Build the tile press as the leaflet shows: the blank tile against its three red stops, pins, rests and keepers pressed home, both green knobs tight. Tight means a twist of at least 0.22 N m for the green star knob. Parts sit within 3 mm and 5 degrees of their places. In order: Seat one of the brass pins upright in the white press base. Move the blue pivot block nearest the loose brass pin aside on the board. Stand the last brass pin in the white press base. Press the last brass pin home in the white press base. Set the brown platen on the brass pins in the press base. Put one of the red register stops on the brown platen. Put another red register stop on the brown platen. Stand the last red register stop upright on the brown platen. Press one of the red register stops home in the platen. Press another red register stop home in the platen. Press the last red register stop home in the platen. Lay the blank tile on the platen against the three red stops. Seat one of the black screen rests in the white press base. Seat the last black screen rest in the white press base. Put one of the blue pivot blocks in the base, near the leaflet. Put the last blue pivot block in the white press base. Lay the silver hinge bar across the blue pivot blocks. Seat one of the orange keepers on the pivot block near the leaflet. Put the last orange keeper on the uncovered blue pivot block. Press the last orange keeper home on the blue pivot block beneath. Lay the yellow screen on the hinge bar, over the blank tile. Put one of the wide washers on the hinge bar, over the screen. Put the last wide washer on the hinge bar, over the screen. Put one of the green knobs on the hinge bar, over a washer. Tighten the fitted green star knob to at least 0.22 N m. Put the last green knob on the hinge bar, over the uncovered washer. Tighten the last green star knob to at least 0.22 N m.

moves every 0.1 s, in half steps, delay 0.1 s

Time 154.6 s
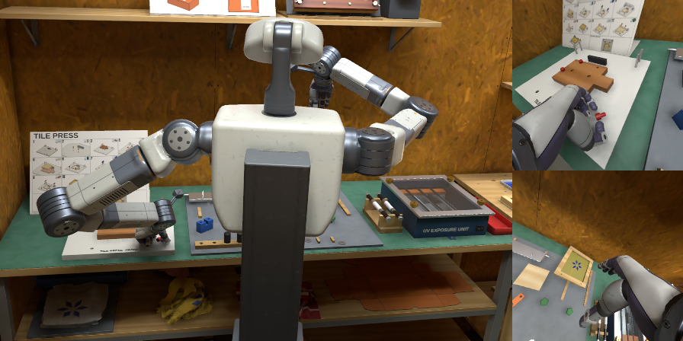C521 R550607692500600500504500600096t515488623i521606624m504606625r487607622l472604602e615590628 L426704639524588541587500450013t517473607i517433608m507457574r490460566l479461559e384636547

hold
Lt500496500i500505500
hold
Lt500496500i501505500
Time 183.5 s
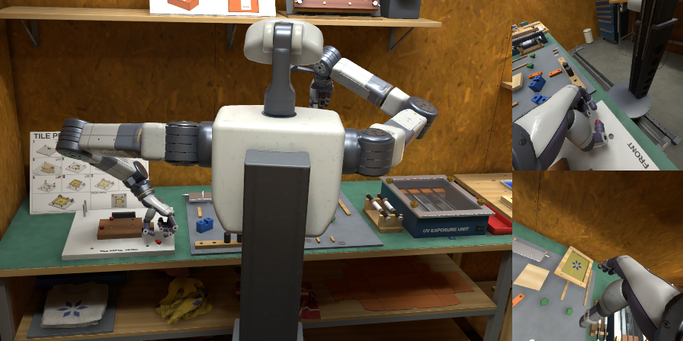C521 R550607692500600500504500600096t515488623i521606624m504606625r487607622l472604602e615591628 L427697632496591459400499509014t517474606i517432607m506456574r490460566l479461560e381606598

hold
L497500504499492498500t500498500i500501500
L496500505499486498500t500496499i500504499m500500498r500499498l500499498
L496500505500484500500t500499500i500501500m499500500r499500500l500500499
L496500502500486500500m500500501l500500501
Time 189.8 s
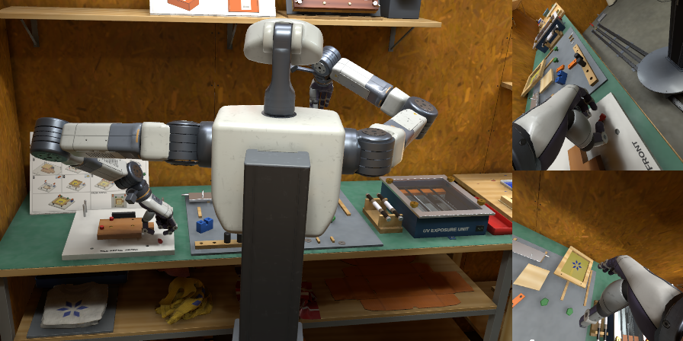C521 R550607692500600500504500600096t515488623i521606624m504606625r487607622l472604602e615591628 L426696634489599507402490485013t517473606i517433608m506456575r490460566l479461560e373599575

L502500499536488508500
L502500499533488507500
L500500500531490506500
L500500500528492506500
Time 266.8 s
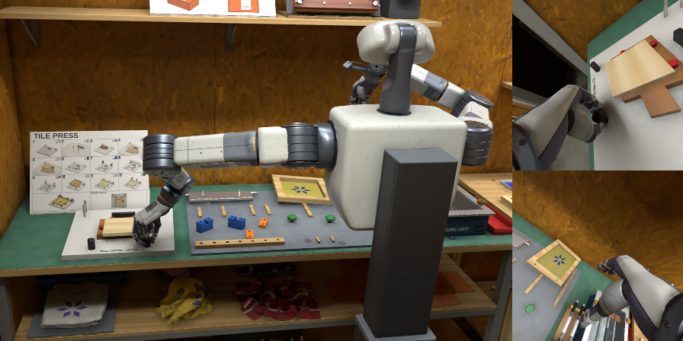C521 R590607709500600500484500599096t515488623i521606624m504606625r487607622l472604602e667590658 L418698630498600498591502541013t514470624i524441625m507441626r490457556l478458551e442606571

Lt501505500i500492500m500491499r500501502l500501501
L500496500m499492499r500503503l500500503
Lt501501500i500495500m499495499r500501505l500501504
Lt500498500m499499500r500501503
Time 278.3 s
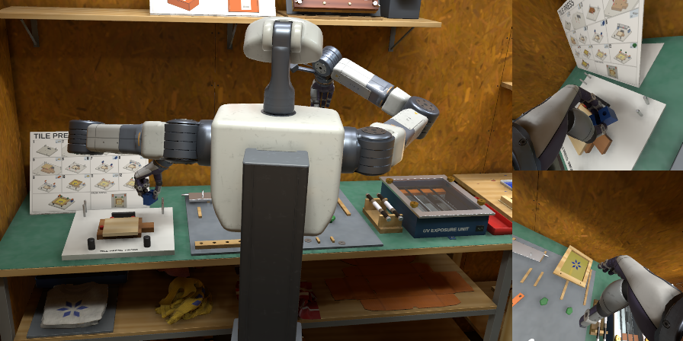C521 R551607692500600500505500600096t515488623i521606624m504606625r487607622l472604602e616590627 L410678674500600500595500470018t515472624i524439625m507438625r490457556l478458551e385607605

L385494518500472500500e489488483
L386496520501472502500e494488492
L385500518501472502500
L383504519500472500500
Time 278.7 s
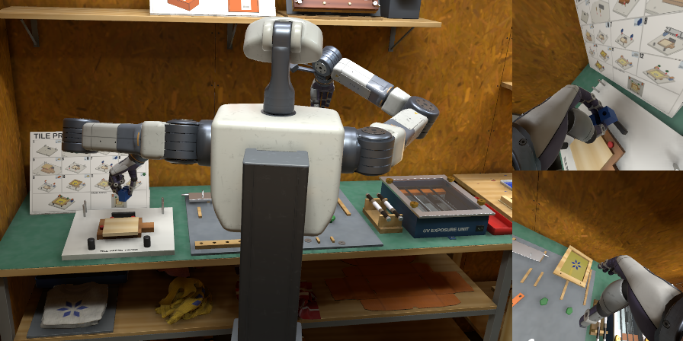C521 R551607692500600500505500600096t515488623i521606624m504606625r487607622l472604602e616590627 L388677678500600500599500488018t515472624i524439625m507438625r490457556l478458551e382605601

L383506519500472500500
L388512519500474500500
L391518517501474502500
L407524513501478502500
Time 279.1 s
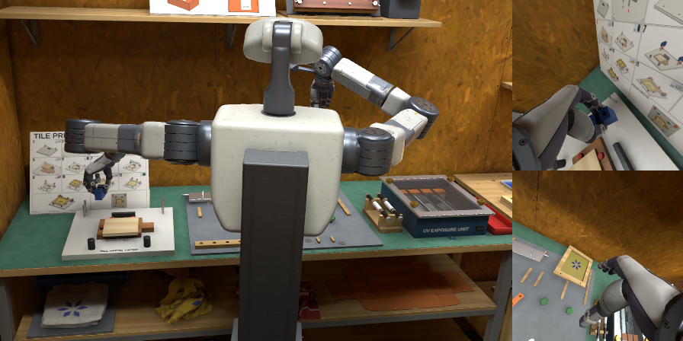C521 R551607692500600500505500600096t515488623i521606624m504606625r487607622l472604602e616590627 L365679681501600500600499506018t515472624i524439625m507438625r490457556l478458551e383605603

L433526510501482502500t504479493
L461520507501490502500
L483512502
hold
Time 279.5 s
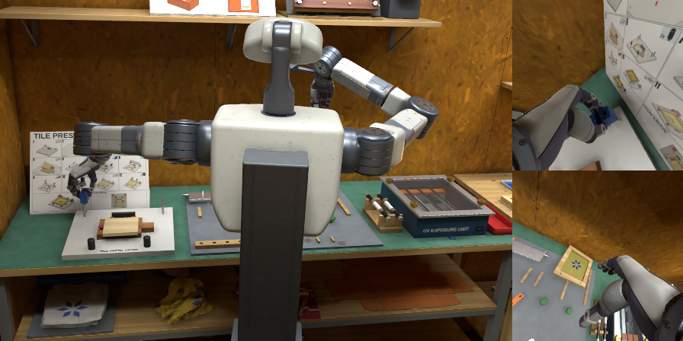C521 R550607692500600500505500600096t515488623i521606624m504606625r487607622l472604602e616590627 L353684683501600500599499517018t516472624i524439626m507438625r490457556l478458551e387609608

hold
L500498500
hold
L501500502500498500500
L500500500
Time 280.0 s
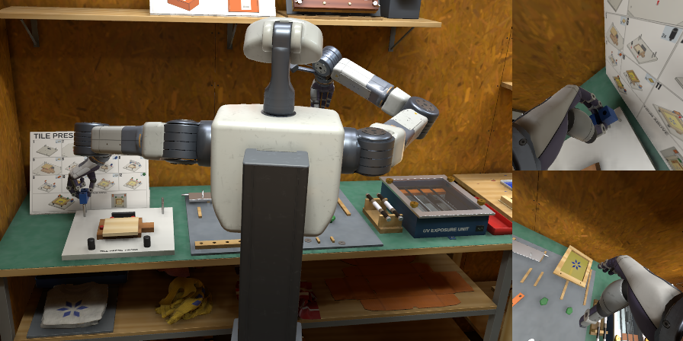C521 R551607692500600500505500600096t515488623i521606624m504606625r487607622l472604602e616590627 L353684683500600500599500517018t516472624i524439626m507438625r490457556l478458551e387609608

hold
hold
L500504500502500499500
L499508498503500501500
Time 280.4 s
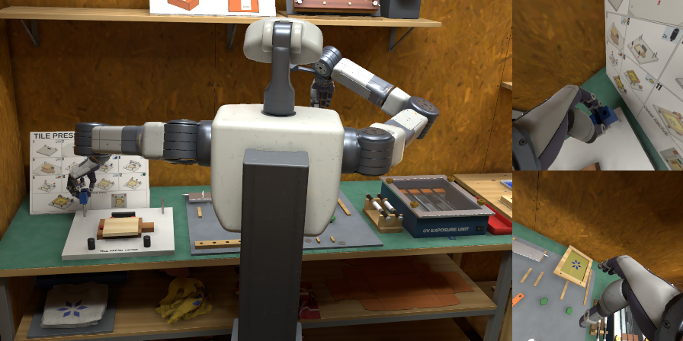C521 R551607692500600500505500600096t515488623i521606624m504606625r487607622l472604602e616590627 L353684683500600500598500517018t516472624i524439626m507438625r490457556l478458551e388609608

L499512498503500501500
L499512498
L499512498
L500512500
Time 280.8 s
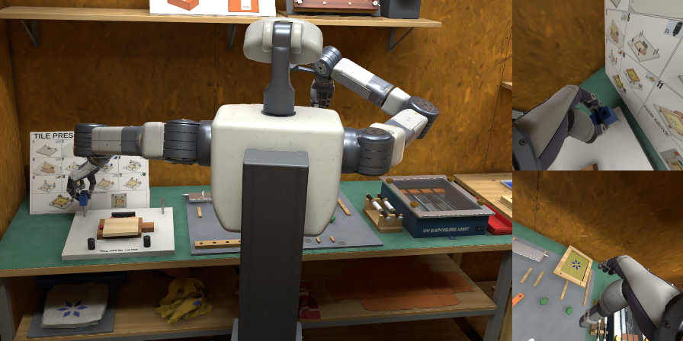C521 R551607692500600500505500600096t515488623i521606624m504606625r487607622l472604602e616590627 L353686683500600502598500517018t516472624i524439626m507438625r490457556l478458551e387610608

L500512500
L501512502
L501512502e505498504
L500512500
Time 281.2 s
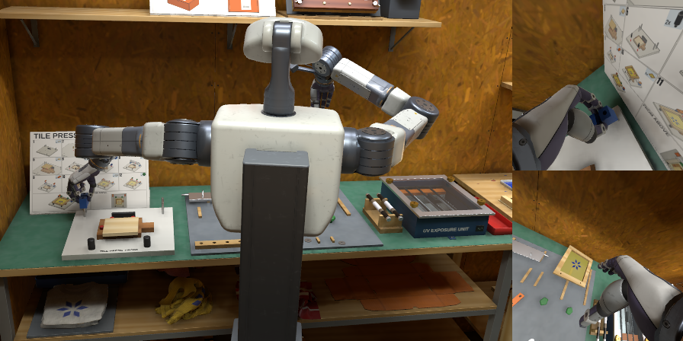C521 R551607692500600500505500600096t515488623i521606624m504606625r487607622l472604602e616590627 L353688683500600502598500517018t516472624i524439626m507438625r490457556l478458551e388611608

L500512500
L500512500
L500512500
L500510500
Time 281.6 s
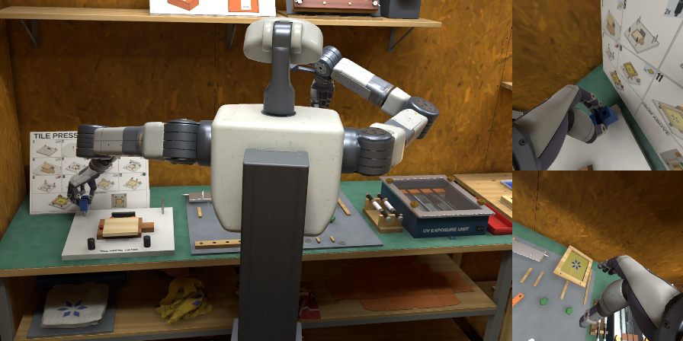C521 R551607692500600500505500600096t515488623i521606624m504606625r487607622l472604602e616590627 L353691683500600502598500517018t516472624i524439626m507438625r490457556l478458551e389611609

L500512500
L500512500
L500512500t502479493
L501512502
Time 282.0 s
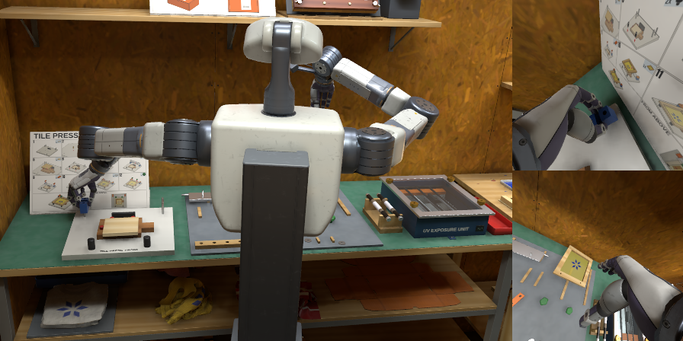C521 R551607692500600500505500600096t515488623i521606624m504606625r487607622l472604602e616590627 L353693683500600502598500517018t516472624i524439626m507438625r490457556l478458551e390613610

L501512502
L500512500
L500512500
L500512500t502480494m499509496
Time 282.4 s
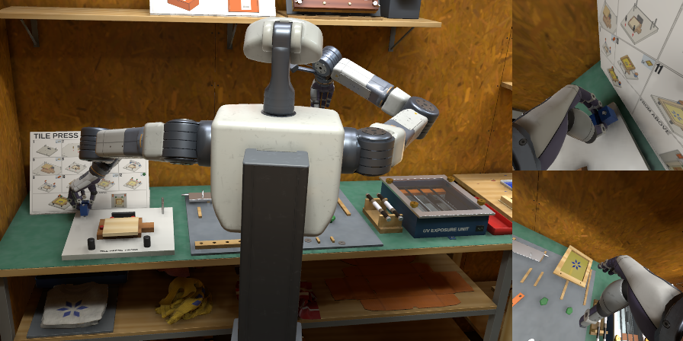C521 R551607692500600500505500600096t515488623i521606624m504606625r487607622l472604602e616590627 L353695683500600502598500517018t515472624i524439626m507438625r490457556l478458551e390614611

L500508500t501490498i499506499m499504499
Lt500501500i500499500m500499500
Lt500502500i500498500m500498500
L500498500t500504500i500496500m501496500
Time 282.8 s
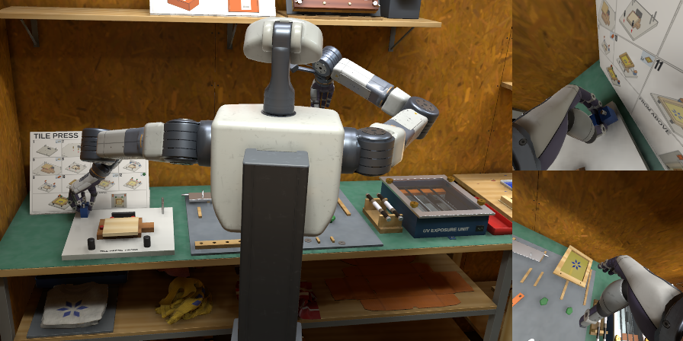C521 R551607692500600500505500600096t515488623i521606624m504606625r487607622l472604602e616590627 L353697683500600502598500518021t515474624i524438626m507437625r490457556l478458551e391615611

L500496500t500506500i500490500m500492500r500502502l500501502
Lr500501504l500501503
Lt500502500i500495499r500502507l501502506
Lt500499500r500501506l500500504
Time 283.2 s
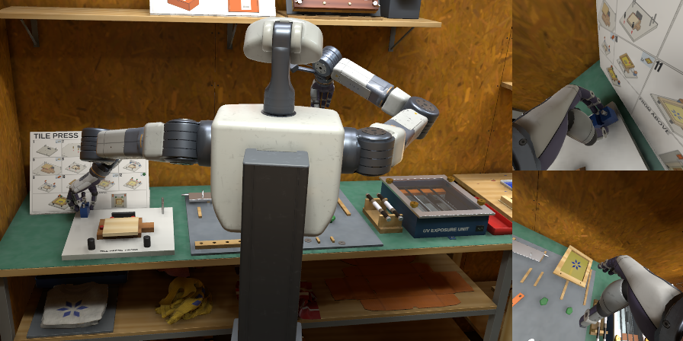C521 R551607692500600500505500600096t515488623i521606624m504606625r487607622l472604602e616590627 L353696683500600502598500517035t515479624i524428626m507429625r490458558l478459553e391614611

Lr500500504l500500502
Lr500500502l500500502
Lr500500502
L500496500
L500486500r500500502l500500501
